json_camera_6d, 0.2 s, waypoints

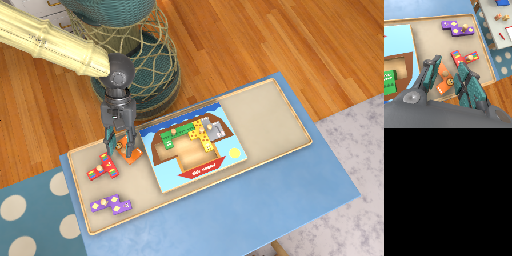R -202 53 820, -10 82 57, -99 -12 0, 40. Camera 1694, 4 -39 -92
{"arm": {"position": [-0.202, 0.053, 0.820], "rotation": [-0.069, 0.565, -0.822, -0.993, -0.119, 0.001], "gripper": 0.040}}

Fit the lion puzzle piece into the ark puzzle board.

{"arm": {"position": [-0.204, 0.064, 0.828], "rotation": [-0.071, 0.557, -0.828, -0.993, -0.115, 0.008], "gripper": 0.040}}
